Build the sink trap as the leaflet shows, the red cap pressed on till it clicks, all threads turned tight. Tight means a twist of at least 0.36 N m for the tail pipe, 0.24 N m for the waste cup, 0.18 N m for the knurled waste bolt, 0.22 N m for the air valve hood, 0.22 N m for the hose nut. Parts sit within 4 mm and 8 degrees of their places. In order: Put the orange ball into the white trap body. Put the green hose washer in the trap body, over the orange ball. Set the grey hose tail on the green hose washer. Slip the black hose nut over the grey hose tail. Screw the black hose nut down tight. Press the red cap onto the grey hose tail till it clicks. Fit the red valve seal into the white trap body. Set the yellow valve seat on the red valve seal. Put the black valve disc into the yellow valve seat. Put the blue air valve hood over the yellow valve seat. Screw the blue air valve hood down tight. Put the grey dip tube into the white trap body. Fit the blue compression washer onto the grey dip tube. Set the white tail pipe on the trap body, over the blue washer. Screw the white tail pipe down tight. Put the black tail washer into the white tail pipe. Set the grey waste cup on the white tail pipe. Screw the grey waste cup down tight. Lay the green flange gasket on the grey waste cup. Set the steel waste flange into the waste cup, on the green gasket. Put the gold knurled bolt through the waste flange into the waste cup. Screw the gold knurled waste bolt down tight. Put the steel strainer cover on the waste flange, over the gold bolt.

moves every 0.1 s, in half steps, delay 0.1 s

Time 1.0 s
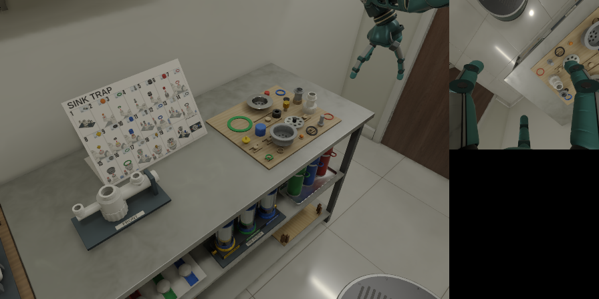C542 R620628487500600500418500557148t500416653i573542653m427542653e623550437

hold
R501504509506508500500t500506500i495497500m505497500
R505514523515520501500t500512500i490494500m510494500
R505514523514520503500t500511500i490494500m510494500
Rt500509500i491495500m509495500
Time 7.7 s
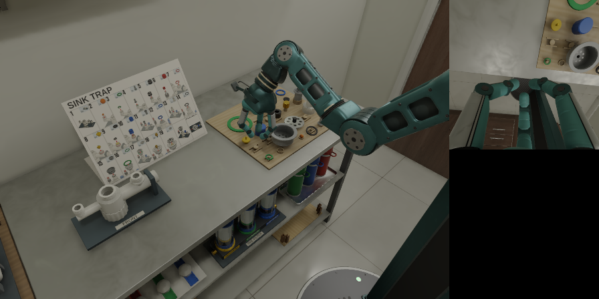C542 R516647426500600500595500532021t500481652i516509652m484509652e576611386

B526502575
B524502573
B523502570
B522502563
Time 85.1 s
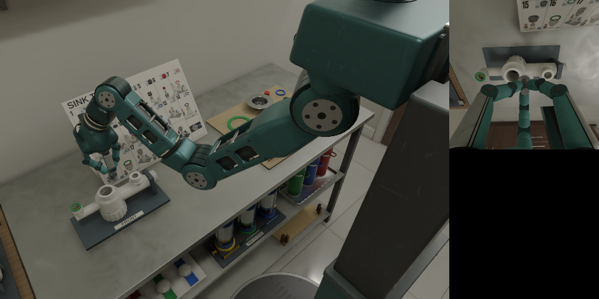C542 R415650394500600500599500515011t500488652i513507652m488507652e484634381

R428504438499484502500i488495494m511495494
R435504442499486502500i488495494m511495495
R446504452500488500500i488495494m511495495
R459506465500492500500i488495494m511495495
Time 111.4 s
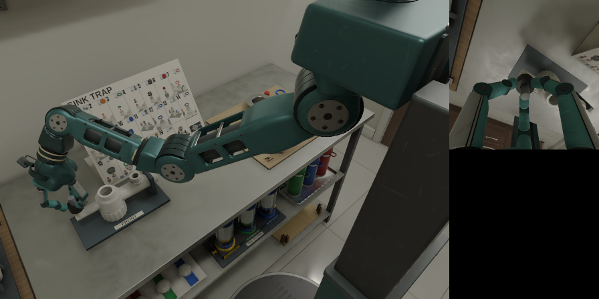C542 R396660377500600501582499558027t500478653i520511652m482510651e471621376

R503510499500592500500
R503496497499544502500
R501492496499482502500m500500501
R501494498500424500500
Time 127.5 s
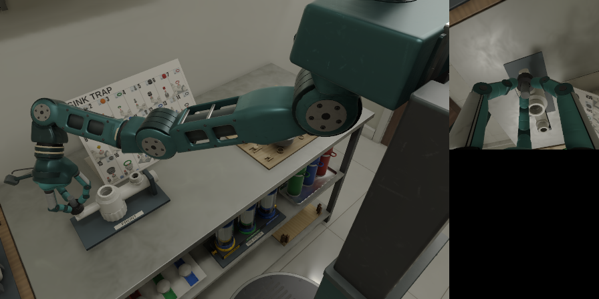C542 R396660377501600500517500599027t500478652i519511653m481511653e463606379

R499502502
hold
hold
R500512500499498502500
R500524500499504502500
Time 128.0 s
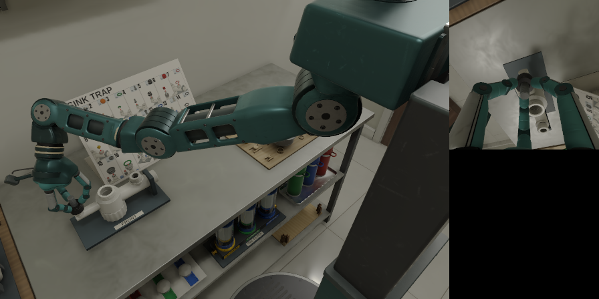C542 R396660377501600500517500599027t500478652i519511653m481511653e463605379

R500522500500534500500
R498520499500568500500i499500499
R497520497500590500500m498501502
R497520497500606500500
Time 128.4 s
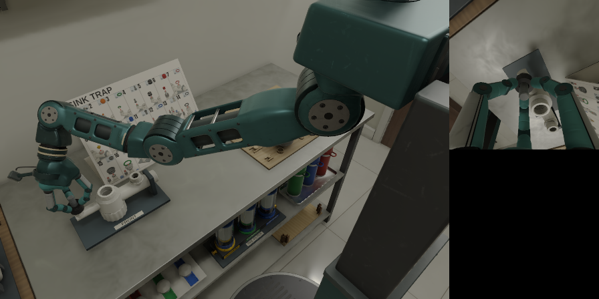C542 R396661378500600501540499592026t500478652i519511653m483510651e466613379

R499520497500618500500
R499518497499620502500m498501503
R497514497499602502500m497502503
R497502497500558500500i499499500m496502504
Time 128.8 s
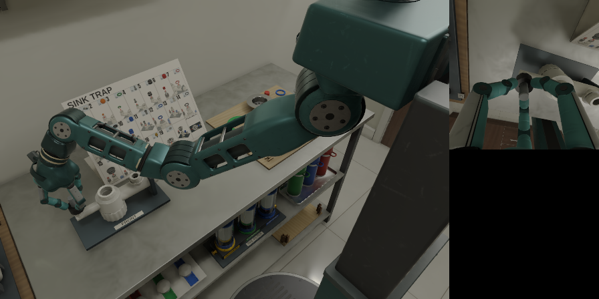C542 R396661377500600500594500534026t500478652i519511652m483510651e473625373

R497494497502502501500
R498494499502440501500m497502502
R502496501500398500500m501500499
R502498501500382500500i498499499m502499498
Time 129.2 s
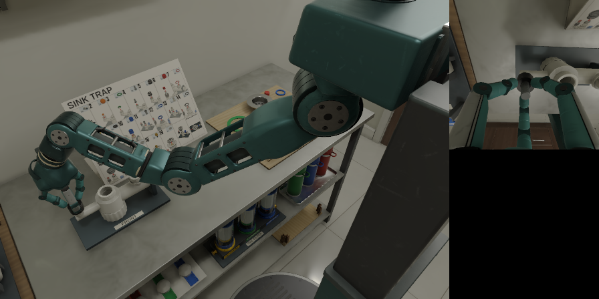C542 R396661377501600501596499529029t500478652i519511653m479512654e474626372

R497498501499384502500i499499500
R496498501497392501500
R498500499497400501500i501500500
R500510500499436502500
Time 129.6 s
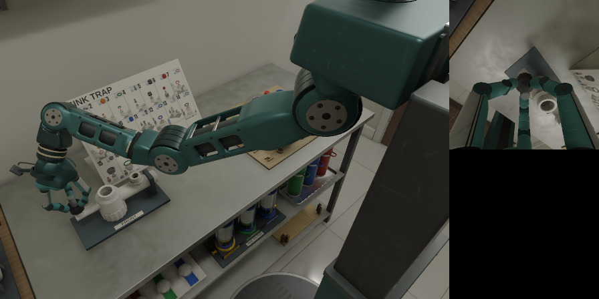C542 R396660377500600501543499590027t500478652i518511653m481511653e467614378

R502520501500480500500
R501520503500530500500
R499520502501568498500
R498518499501590498500
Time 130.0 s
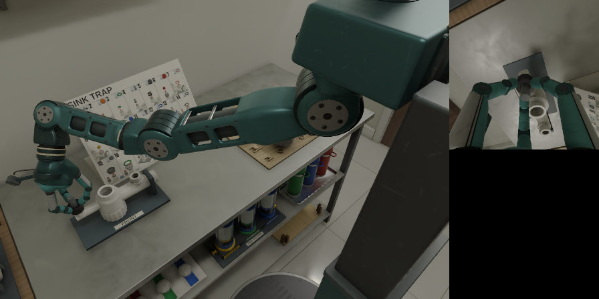C542 R396661377499600500524500597026t500478652i519511652m482510651e464609379

R498518499500606500500m498501502
R500518500500618500500m498501503
R501518498500622500500
R501514498499608502500m497502503
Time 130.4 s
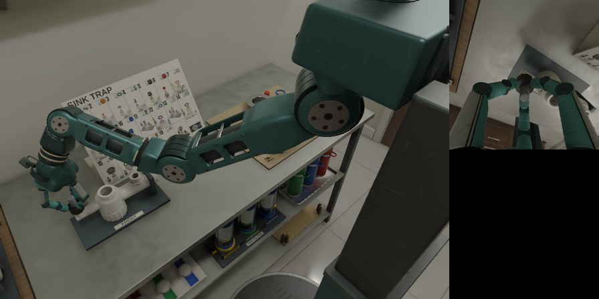C542 R396661377501600501583499556026t500478652i519511652m483510651e472623375

R501502498499564502500i499499500m496502503
R499492497502510501500i498499501m496502503
R501492498502446501500
R502496501500402500500m501500499
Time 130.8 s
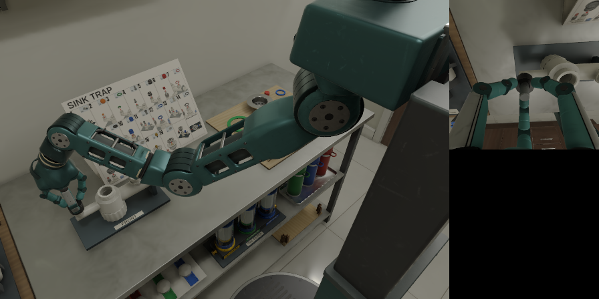C542 R396661377501600500599499513029t500478652i520512653m480512654e474627371

R501498503500384500500m502499498
R497498501499382502500i499499499
R496500501497390501500i499500499
R496500499497400501500i500500499
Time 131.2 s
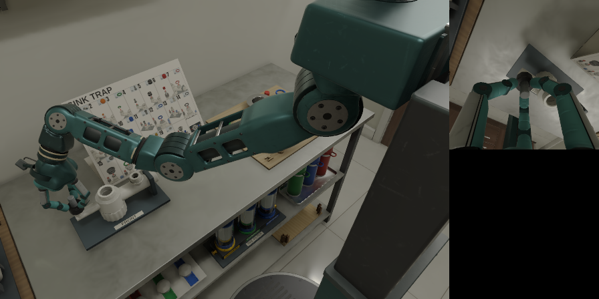C542 R396660377500600501561499579027t500478652i518511653m481511653e469618377

R500508500497432501500
R502520501500474500500
R501522503500524500500
R499522502501566498500i501500501
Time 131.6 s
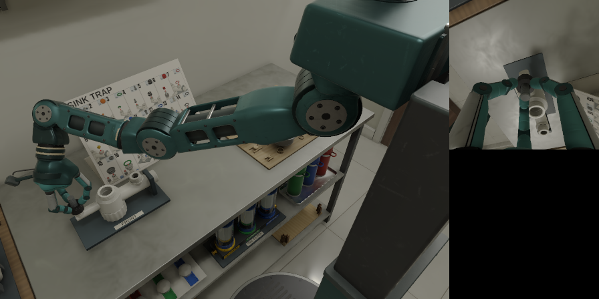C542 R396661377499600500516500599027t500478652i518511652m481511652e463606379

R499522502501590498500m500500501
R499520497500604500500
R499520497500616500500
R499518497500622500500m498501503
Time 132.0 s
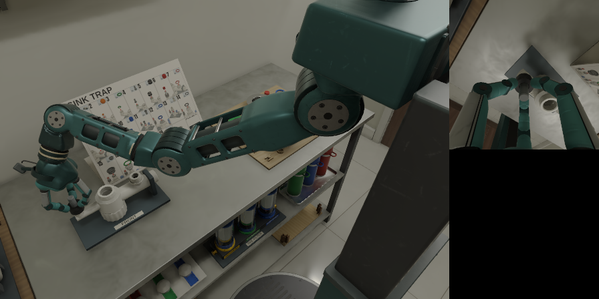C542 R396661377500600501567499574026t500478652i519511653m482510651e470619377

R499516497499612502500
R497504497501568503500m497502504
R499494497501516503500
R498494499502454501500i499499499
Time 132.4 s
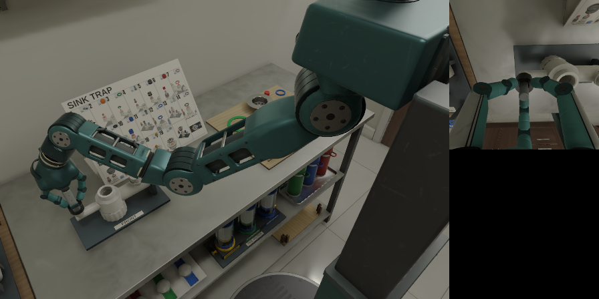C542 R396661377501600500599499512027t500478652i520511653m482510652e474627371

R500496500500406500500m500500499
R499498502499384502500m501499498
R499498502499382502500
R497498501499388502500
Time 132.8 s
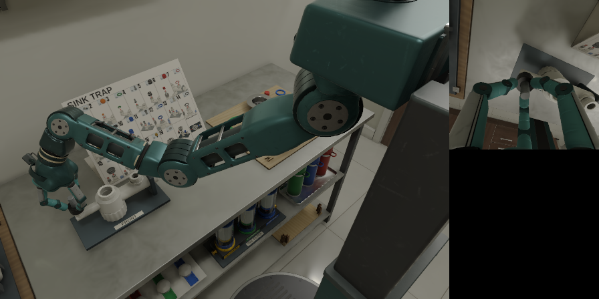C542 R396661377501600501578499563028t500478652i519511652m481511653e471622375

R496500499497398501500
R498508499498430499500
R502518501500470500500
R502520501500518500500
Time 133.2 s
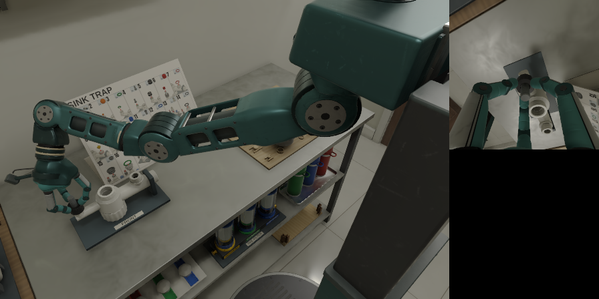C542 R396661377500600500519500598027t500478652i519511652m481511652e463607379

R499520502500560500500
R499518502500582500500
R500518500501600498500m499501502
R500518500501614498500i500500501
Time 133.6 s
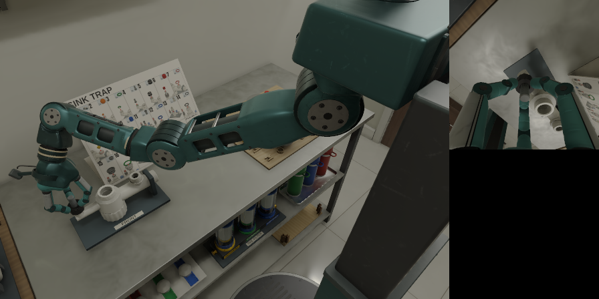C542 R396661377499600500548500587026t500478652i519511652m482510651e468615378

R501518498500622500500m498501503
R501518498499618502500
R501518498499580502500m497502503
Rm496502503
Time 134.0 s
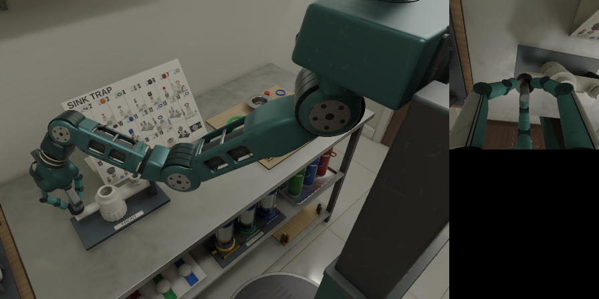C542 R396661377500600500597500523026t500478652i519511653m483510651e474626372

R501518498502508501500
Rm495503504
hold
Ri499499500
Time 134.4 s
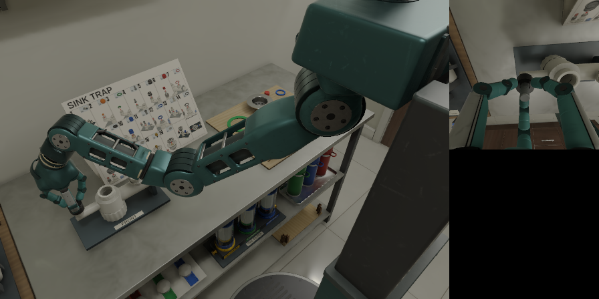C542 R396661377499600500600501509026t500478652i519511653m483510651e475627370

R501508498499502497500m494503503
R501492498499498497500
R501492498499460497500m501499499
R501496498500412500500i498499499m503498498
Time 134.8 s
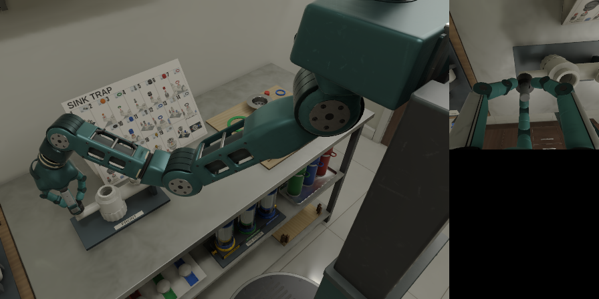C542 R396661377501600500599499510030t500478652i519511653m478513655e474626370

R502498501499386502500m503498498
R499498502499382502500
R497498501497388501500
R496500499498394499500i500500499
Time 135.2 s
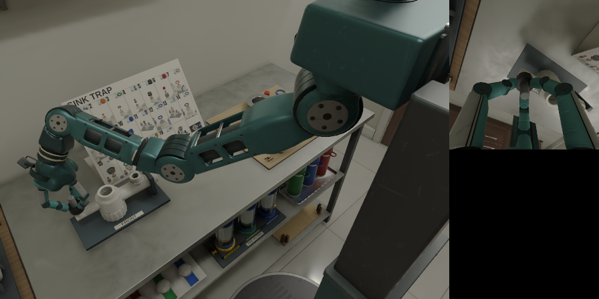C542 R396661377501600501567498574027t500478652i518511652m481511653e470619376

R498506499499422502500i501500500
R500516500499462502500
R502522501500510500500
R499522502500554500500
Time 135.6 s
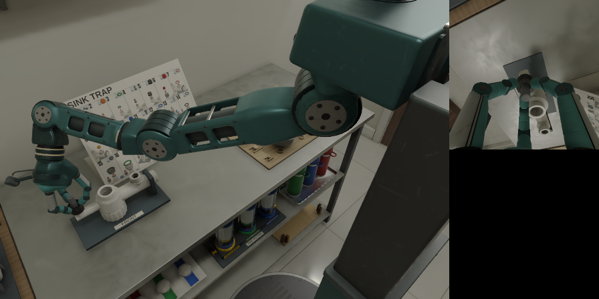C542 R396661377500600501517499599027t500478652i519511652m481511652e463606379

R499522502499582497500
R498520499499600497500i500500501
R499520497500614500500
R499518497502620501500
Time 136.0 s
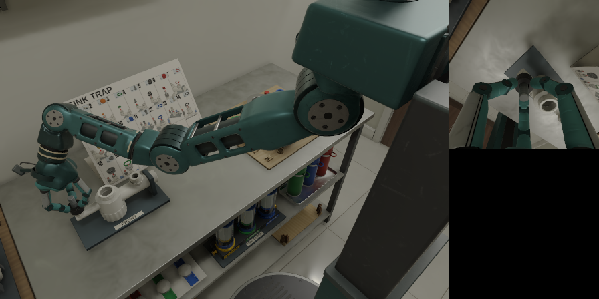C542 R396661377501600500564499577026t500478652i519511652m482510651e469618377

R499518497502620501500m498501503
R499508497499582502500m497502503
R499494497m498501502
R500492500499470502500
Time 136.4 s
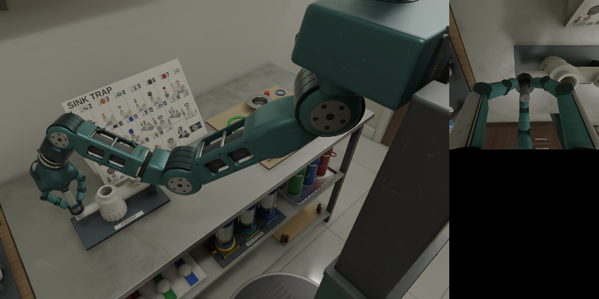C542 R396662377501600500599499512028t500478652i520511653m481511653e474626371

R500494500502416501500m501500499
R502498501502388501500
R499498502499382502500
R497500501497386501500
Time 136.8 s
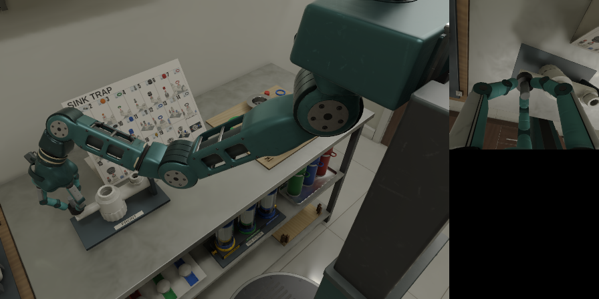C542 R396661377502600501582498557027t500479652i519511653m481511653e472623374

R497498501497394501500
R498504499497418501500
R500516500500458500500
R502522501500504500500
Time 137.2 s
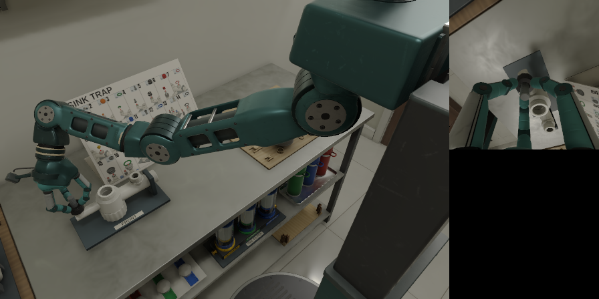C542 R396661377500600500522500598027t500479652i519511653m481511653e464608379

R500518500500550500500
R500518500501580498500
R502518501501600498500m500500501
R503518499500612500500
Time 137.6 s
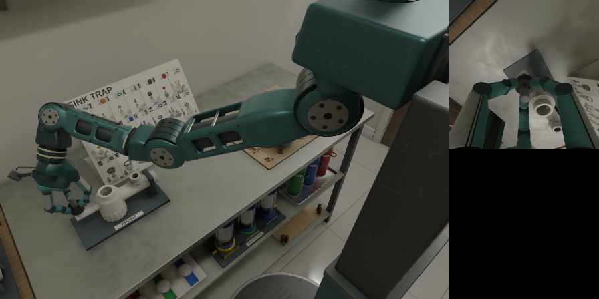C542 R396662377500600501546499589027t500479652i519511653m481511652e467614378

R503516497500620500500
R499514496500622500500i499500499
R498504499499590502500m502499500
R500486500i496498498
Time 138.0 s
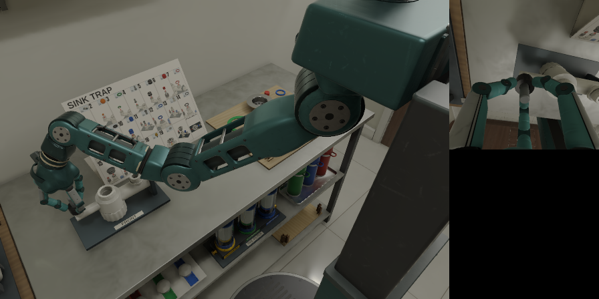C542 R396663377502600500597498526032t500476653i522513654m480512653e474626372

R501482498499476502500t500503499i495497498m503498499
R501488498500420500500i494497498
R502498501500390500500t500501500i497499499m501499499
R497500501499382502500t500499501i500500501
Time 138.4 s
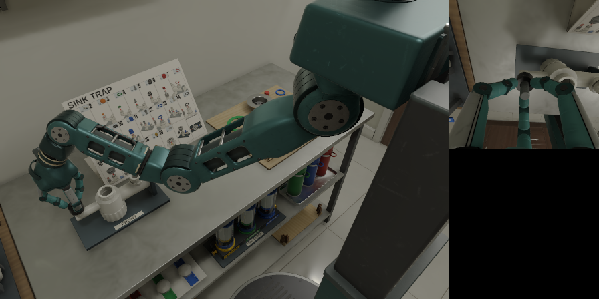C542 R396661377502600500593498536026t500479652i518511652m482511653e473625373

R497500501499388502500t500499500m499500500
R497500501499394502500
R500504500500414500500i502501501
R500516500498452499500
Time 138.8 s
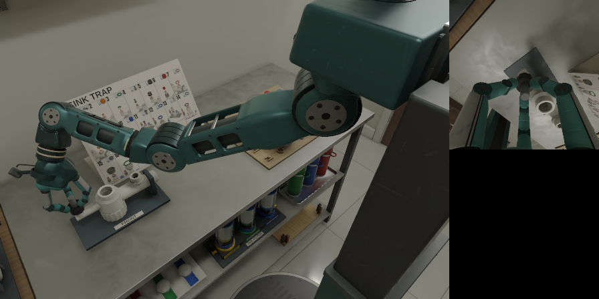C542 R396661377500600501537499593026t500478652i518510653m482511652e466612378

R500522500498498499500
R500520500500546500500
R500520500500578500500
R498516499500598500500i499500499
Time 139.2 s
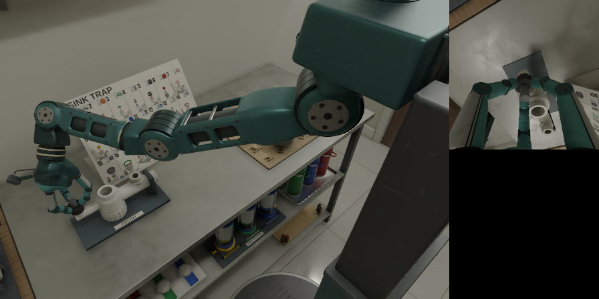C542 R396662377500600501530499595027t500478652i520511653m482511652e465609379

R500514500501612498500
R501508498500620500500i497498499
R501504496501622503500t500502500i496498499m504498499
R501502498501592503500i495497499
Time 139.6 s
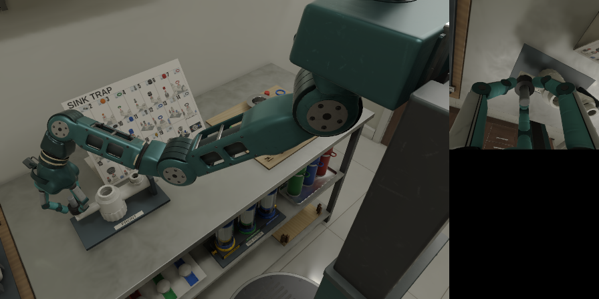C542 R396664377502600500588498548033t500477653i522513653m478512653e473624374

R499504497499546502500t500504500m504497499
Rt500504499i493496498
R501502498i492496497m505497499
hold
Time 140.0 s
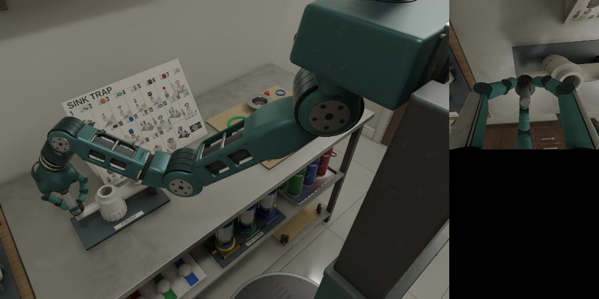C542 R396664377501600500600499509032t500477653i522513654m479512653e475627370

R501496498501502503500t500497499i497498497m500500498
R501484498t500494499i499500497m497502498
R501482498501478503500t500494499i500500497m496502498
R501488498501442503500i500500498m496502500
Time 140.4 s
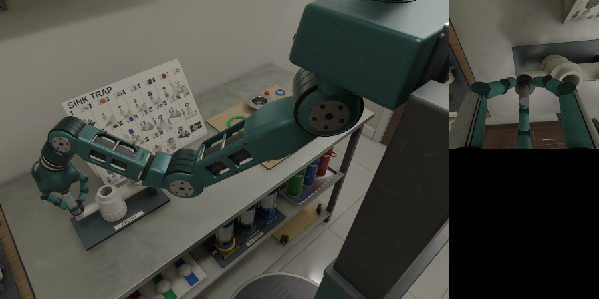C542 R396663377500600500600500508035t500474653i523513653m479512652e475628370

R500498500500418500500i503502500
R499500502498412499500i503502502m498501501
R499498504500412500500i503502502
R499500502499410502500
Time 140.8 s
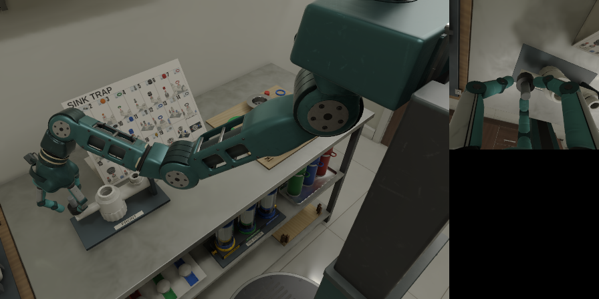C542 R396661377500600500582500557041t500470652i524514651m475514652e472623375

R500500500500410500500
R500500500500412500500
R499504502498434499500
R499516502498468499500
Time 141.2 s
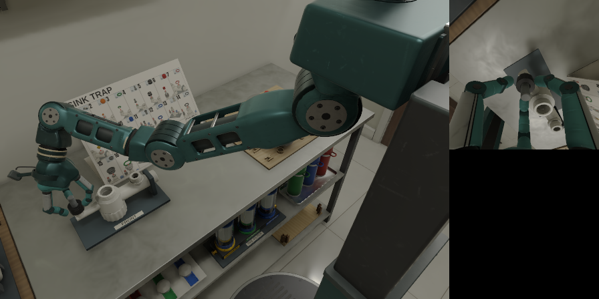C542 R396661377500600500530500595043t500470652i526515653m474515653e465611379

R500522500
R500520500
R500514500
hold
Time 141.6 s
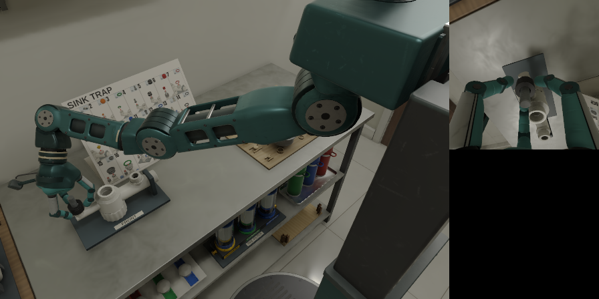C542 R396665377500600499516501599043t500470652i526515653m474515653e463606380

hold
hold
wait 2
R503498499
hold
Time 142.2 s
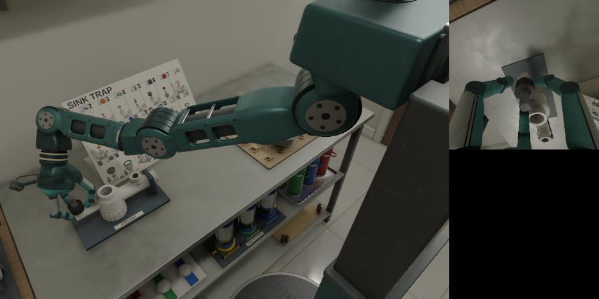C542 R396666377500600500516500599043t500470652i526515653m474515653e463606380

hold
hold
Rt500503500i497498500m503498500
Rt500504500i495497500m505497500
Rt500504500
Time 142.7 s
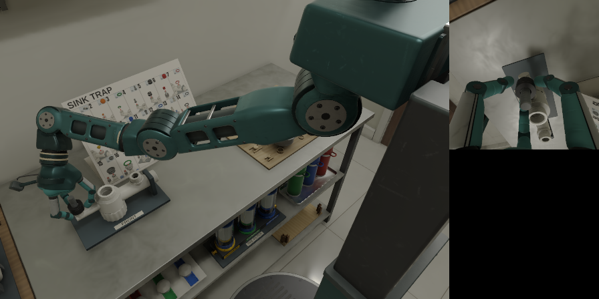C542 R396665377500600500516500599040t500472652i524514653m476514653e463607379

Rt500504501i499500500m505497500
Rt500504500m500500499
Rt500505500m500500499
Rt500501500i498499499m502499499
Rt500512495i482490492m519489492
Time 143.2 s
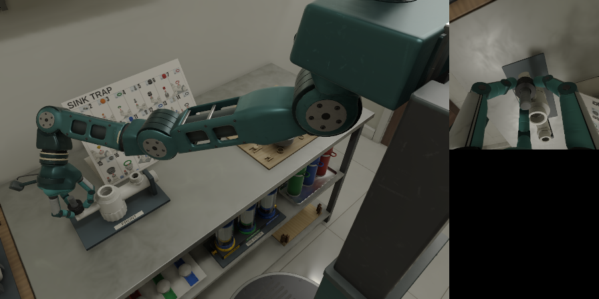C542 R396665377500600500516500599035t500477653i524514653m477513653e463606379

Rt500522488i469483481m531482481
Ri471483482m530483482
hold
Rt500523488i468482479m532482479
Rt500525486i465480476m535480476
Rt500528484i462478472m538479472
hold
R499498502499502502500
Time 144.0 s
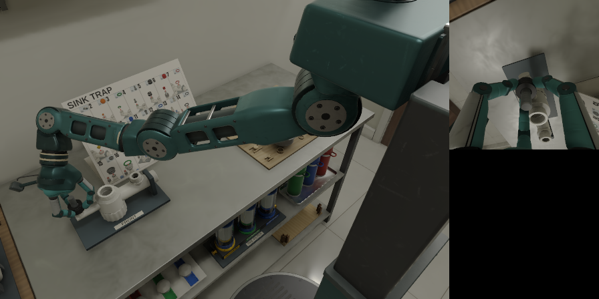C542 R396666377500600500516500599030t500480651i522513652m480512652e463607379

R499498502499508502500m538479472
R497498501500514500500
R497498501500522500500
R497498501500528500500
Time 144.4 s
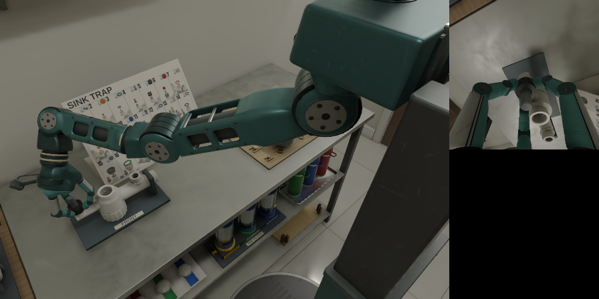C542 R396666377500600500523500597030t500480651i522513652m480512652e464609379

R497498501500530500500
R497498501499530502500
R499498502499524502500i461479472m538480472
R499498502500518500500i461479472m538480472
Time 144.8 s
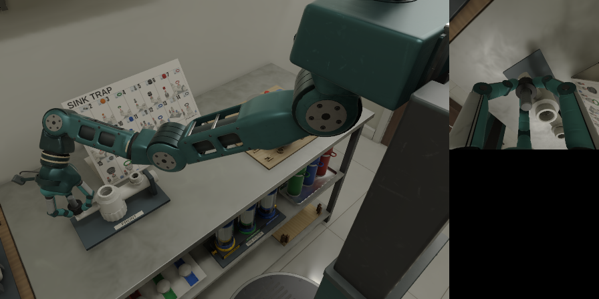C542 R396666377499600500542501591030t500480651i522513652m480512652e467615378

R499498502500510500500i461479472m538480472
Ri461479472m538480472
R499498502i461479472m538480472
Ri461479472m538480472
R499498502500504500500i461479472m538480472
R499498502500510500500i461479472m538480472
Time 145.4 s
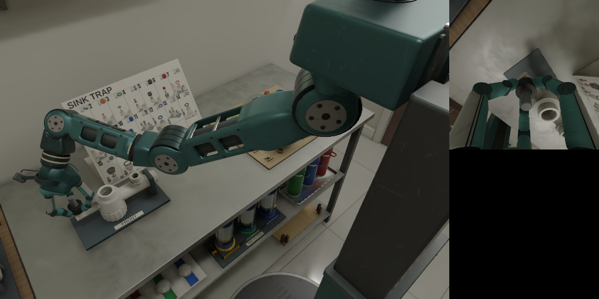C542 R396666377499600500546501589030t500480651i522513652m480512652e468616378

R499498502500516500500i461480472m538480472
R499498502500524500500i461480472m539480472
R499498502500528500500i461480472m539480472
R499498502499526502500i461480472m539480472
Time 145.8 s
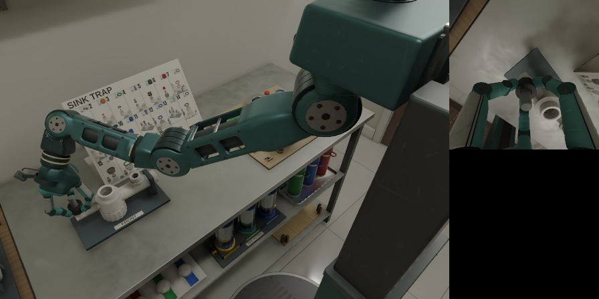C542 R396666377500600500554500584030t500480651i522513652m479512652e469618377

R499498502499520502500i461480472m539480472
Ri461480472m539480471
Rt500527484i461480472m539480472
Ri461480472m539481472
